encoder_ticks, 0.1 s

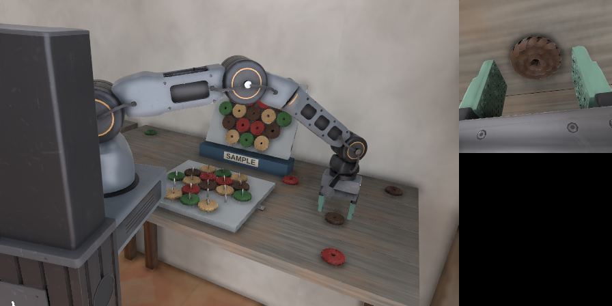R joints 66 70 54 0 55 -51, 306 -551 40, -1 0 -100, 25 97 0, 68. Torso joints 556. Base. Camera -575 -405 524, 91 17 -37, 21 -98 6
2796,2849,2668,2043,2675,1469,68,556,0,0,2048

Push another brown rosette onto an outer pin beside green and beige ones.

2796,2847,2673,2042,2669,1470,68,556,0,0,2048
